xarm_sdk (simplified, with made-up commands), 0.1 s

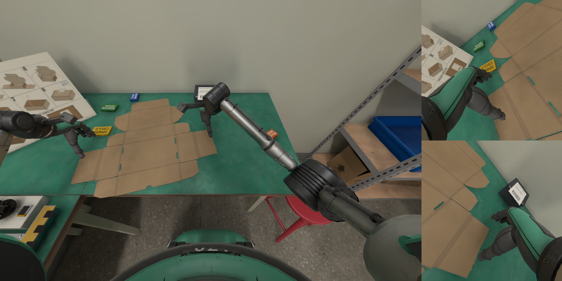R 550 17 865, -9 -5 -99, 96 27 -10, 93, tips 15 -8 124, 21 99 126, 4 101 125, -12 103 122, -28 101 104. L 445 474 877, -10 -2 -100, -97 -24 10, 95, tips 15 8 124, 21 -102 125, 4 -102 125, -12 -102 122, -27 -98 106. Base. Head 0 46. Camera 125 0 1308, 62 0 -79, 0 -100 0
right.set_servo_cartesian([550.3, 16.9, 865.0, -174.2, 1.4, 106.1])
right.set_gripper_position(826)
right.move_thumb(14.6, -8.2, 124.1)
right.move_index(20.9, 98.8, 126.4)
right.move_middle(4.3, 101.3, 125.2)
right.move_ring(-12.2, 102.6, 121.8)
right.move_little(-28.2, 101.1, 104.1)
left.set_servo_cartesian([444.6, 474.0, 877.5, 174.4, 0.5, -76.3])
left.set_gripper_position(839)
left.move_thumb(15.1, 7.8, 124.1)
left.move_index(21.0, -101.9, 125.4)
left.move_middle(4.0, -102.0, 125.2)
left.move_ring(-12.5, -102.3, 121.6)
left.move_little(-27.2, -98.0, 105.5)
base.move(0.0, 0.0, 0.0)
head.move(0.0, 45.9)

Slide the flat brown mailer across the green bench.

right.set_servo_cartesian([546.1, 49.5, 849.6, -173.6, -0.3, 104.1])
right.set_gripper_position(823)
right.move_thumb(14.7, -8.1, 123.7)
right.move_index(21.1, 101.3, 125.5)
right.move_middle(4.4, 101.5, 125.1)
right.move_ring(-12.2, 102.0, 121.1)
right.move_little(-28.1, 101.0, 104.0)
left.set_servo_cartesian([444.8, 474.2, 851.1, 174.4, 0.4, -75.8])
left.set_gripper_position(837)
left.move_index(21.0, -101.4, 125.2)
left.move_middle(4.0, -101.8, 125.3)
left.move_ring(-12.5, -101.7, 121.6)
left.move_little(-28.1, -101.2, 103.5)
base.move(-0.1, 0.1, 0.0)
